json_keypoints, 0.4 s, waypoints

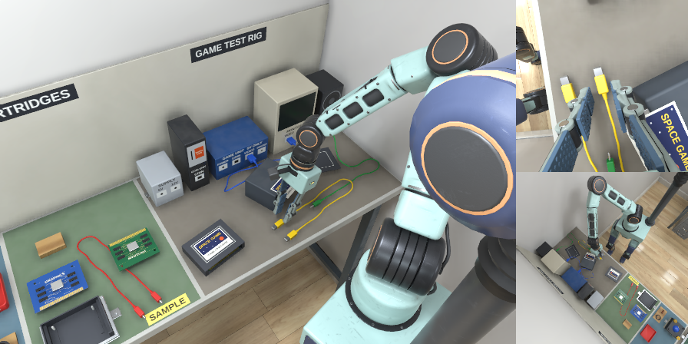R 379 -109 58, 6 20 -98, 100 -6 5, 26. Base. Camera -36 451 965, 46 -50 -73, -71 -70 3
{"arm": {"points": [372.3, -132.9, 175.0, 356.4, -107.8, 56.4, 402.6, -110.5, 58.7]}, "base": [0.0, 0.0, 0.000]}

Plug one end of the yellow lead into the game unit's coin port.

{"arm": {"points": [383.2, -127.2, 143.4, 360.1, -102.1, 26.1, 406.4, -104.5, 25.6]}, "base": [0.2, -0.1, 0.000]}
